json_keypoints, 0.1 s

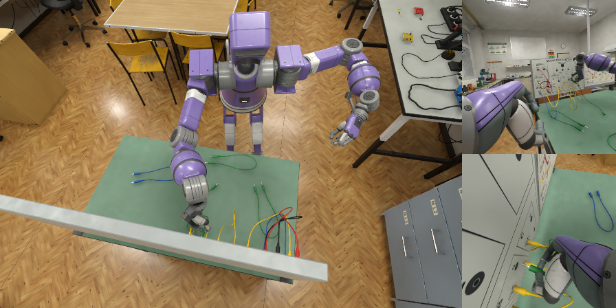R 709 -178 195, 54 45 -71, -23 -73 -64, 0, tips 17 35 107, 18 55 109, 6 45 62, -10 44 55. L 371 341 234, 21 -63 -75, -89 20 -42, 10, tips 17 -29 107, 18 -64 108, 6 -44 74, -10 -41 66. Base. Camera 855 -52 1018, -49 -3 -87, 2 100 -4
{"right": {"points": [644.6, -232.3, 280.8, 711.3, -170.6, 201.8, 706.7, -185.5, 188.8], "thumb": [17.1, 35.0, 106.7], "index": [18.5, 55.1, 108.9], "middle": [6.2, 45.3, 61.5], "ring": [-10.2, 44.0, 54.8]}, "left": {"points": [345.4, 415.6, 324.0, 357.6, 343.5, 227.7, 383.8, 337.5, 240.0], "thumb": [17.4, -29.4, 106.7], "index": [17.6, -64.3, 107.7], "middle": [6.5, -43.7, 73.9], "ring": [-9.7, -40.6, 65.8]}, "base": [0.0, 0.0, 0.000]}

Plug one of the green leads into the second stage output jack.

{"right": {"points": [646.0, -232.2, 280.8, 712.1, -170.0, 201.7, 707.6, -184.7, 188.9], "thumb": [18.5, 46.6, 100.6], "index": [21.8, 42.4, 101.0], "middle": [6.2, 45.7, 62.2], "ring": [-10.2, 43.9, 55.5]}, "left": {"points": [345.2, 415.5, 323.9, 357.4, 343.5, 227.6, 383.5, 337.5, 239.9], "thumb": [17.4, -29.1, 106.6], "index": [17.4, -64.0, 107.6], "middle": [6.6, -43.7, 74.3], "ring": [-9.7, -40.8, 65.6]}, "base": [-0.1, -0.2, 0.000]}
